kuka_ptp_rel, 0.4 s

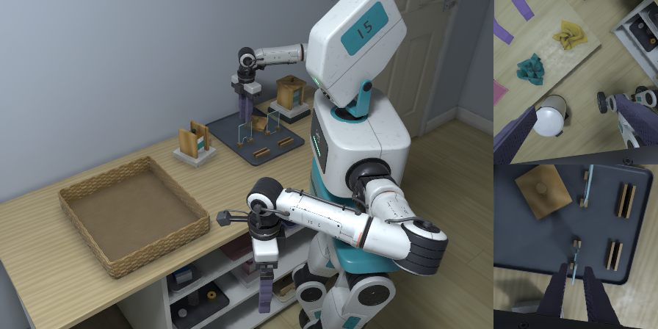R joints 80 103 -83 103 -88 86 -33, 303 -563 138, 0 0 -100, -56 83 0, 26. L joints -3 112 17 115 116 -93 29, 345 397 292, 0 0 -100, 0 -100 0, 128. Torso joints 381. Base. Camera 452 1139 1196, -7 -79 -60, -100 8 2

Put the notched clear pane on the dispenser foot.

R: PTP_REL {A1 -2.80, A2 -0.60, A3 -3.42, A4 -0.59, A5 -0.85, A6 -6.12, A7 0.20}
